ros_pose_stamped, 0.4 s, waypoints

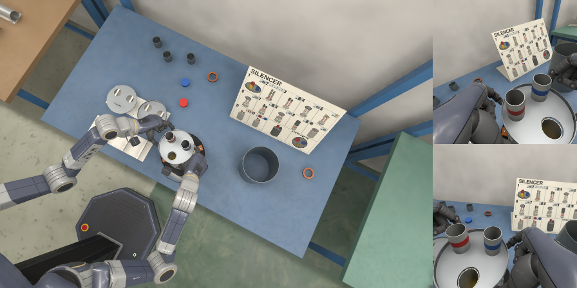R 570 -296 219, 14 49 -86, 96 -27 0, 50, tips 11 2 124, 13 91 126, 6 44 66, -10 42 59, -22 41 54. L 601 -175 219, -13 -46 -88, -96 27 0, 49, tips 13 -4 124, 13 -90 125, 6 -45 65, -10 -43 57, -22 -42 52. Base. Camera 493 -451 1260, 16 8 -98, 46 -89 1
right_pose: {position: {x: 0.5696, y: -0.2959, z: 0.2189}, orientation: {x: -0.769, y: -0.583, z: -0.210, w: 0.159}}
right_gripper: {position: 0.0500}
right_thumb: {thumb_x: 0.0107, thumb_y: 0.0023, thumb_z: 0.1245}
right_index: {index_x: 0.0132, index_y: 0.0905, index_z: 0.1258}
right_middle: {middle_x: 0.0063, middle_y: 0.0439, middle_z: 0.0664}
right_ring: {ring_x: -0.0104, ring_y: 0.0420, ring_z: 0.0589}
right_little: {little_x: -0.0217, little_y: 0.0409, little_z: 0.0537}
left_pose: {position: {x: 0.6008, y: -0.1753, z: 0.2186}, orientation: {x: 0.587, y: -0.771, z: 0.148, w: 0.198}}
left_gripper: {position: 0.0488}
left_thumb: {thumb_x: 0.0126, thumb_y: -0.0035, thumb_z: 0.1245}
left_index: {index_x: 0.0126, index_y: -0.0898, index_z: 0.1251}
left_middle: {middle_x: 0.0062, middle_y: -0.0448, middle_z: 0.0645}
left_ring: {ring_x: -0.0098, ring_y: -0.0428, ring_z: 0.0574}
left_little: {little_x: -0.0217, little_y: -0.0415, little_z: 0.0520}
base: {forward: 0.0000, left: 0.0000, turn_left: 0.000}

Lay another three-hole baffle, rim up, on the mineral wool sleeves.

right_pose: {position: {x: 0.5696, y: -0.2911, z: 0.2098}, orientation: {x: -0.768, y: -0.582, z: -0.214, w: 0.162}}
right_gripper: {position: 0.0343}
right_thumb: {thumb_x: 0.0175, thumb_y: 0.0121, thumb_z: 0.1252}
right_index: {index_x: 0.0151, index_y: 0.0824, index_z: 0.1265}
right_middle: {middle_x: 0.0063, middle_y: 0.0448, middle_z: 0.0638}
right_ring: {ring_x: -0.0104, ring_y: 0.0432, ring_z: 0.0565}
right_little: {little_x: -0.0211, little_y: 0.0411, little_z: 0.0521}
left_pose: {position: {x: 0.5982, y: -0.1804, z: 0.2114}, orientation: {x: 0.584, y: -0.772, z: 0.149, w: 0.201}}
left_gripper: {position: 0.0352}
left_thumb: {thumb_x: 0.0164, thumb_y: -0.0057, thumb_z: 0.1256}
left_index: {index_x: 0.0146, index_y: -0.0866, index_z: 0.1261}
left_middle: {middle_x: 0.0062, middle_y: -0.0448, middle_z: 0.0640}
left_ring: {ring_x: -0.0098, ring_y: -0.0431, ring_z: 0.0567}
left_little: {little_x: -0.0215, little_y: -0.0419, little_z: 0.0509}
base: {forward: -0.0001, left: 0.0000, turn_left: 0.000}
